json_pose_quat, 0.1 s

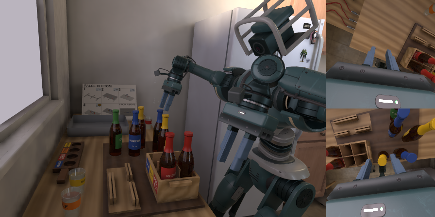R 400 -202 1080, 31 4 -95, 7 -100 -1, 54. L 404 329 1084, 34 6 -94, 20 -98 1, 30. Base. Camera 670 688 1291, -28 -93 -23, -96 27 6
{"right": {"position": [0.400, -0.202, 1.080], "rotation": [0.012, -0.987, -0.035, -0.155], "gripper": 0.054}, "left": {"position": [0.404, 0.329, 1.084], "rotation": [0.010, -0.980, -0.100, -0.173], "gripper": 0.030}, "base": [0.000, 0.000, 0.000]}

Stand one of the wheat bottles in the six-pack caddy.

{"right": {"position": [0.400, -0.201, 1.075]}}
